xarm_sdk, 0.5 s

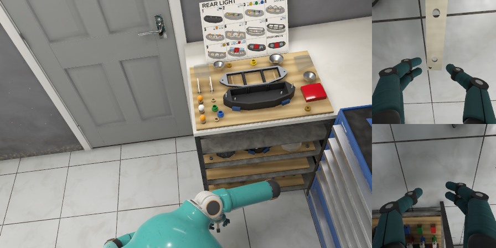R 202 -318 243, 1 1 -100, 51 86 1, 45, tips 0 -32 145, 12 31 146, -12 31 146. L 315 -72 126, -1 0 -100, 61 79 -1, 48, tips 0 33 146, 12 -32 147, -12 -32 147. Base. Camera -404 37 2099, 55 -26 -79, -56 -82 -12
right.set_servo_cartesian([201.6, -317.9, 243.1, 179.5, 0.1, 149.2])
right.set_gripper_position(306)
right.move_thumb(0.0, -31.9, 145.5)
right.move_index(11.5, 30.7, 146.4)
right.move_middle(-11.5, 30.5, 146.4)
left.set_servo_cartesian([315.1, -72.2, 125.5, -179.4, -0.5, 142.4])
left.set_gripper_position(326)
left.move_thumb(0.0, 33.1, 145.7)
left.move_index(11.5, -32.3, 146.8)
left.move_middle(-11.5, -32.3, 146.8)
base.move(0.0, 0.0, 0.0)

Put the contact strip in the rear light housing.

right.set_gripper_position(310)
right.move_thumb(0.0, -32.5, 145.5)
right.move_index(11.5, 30.8, 146.3)
right.move_middle(-11.5, 30.6, 146.3)
left.set_servo_cartesian([318.6, -72.4, 104.1, -179.7, -0.9, 143.8])
left.set_gripper_position(325)
left.move_thumb(0.0, 32.9, 145.6)
left.move_index(11.5, -31.6, 146.7)
left.move_middle(-11.5, -31.5, 146.7)
base.move(-0.1, -0.1, 0.0)
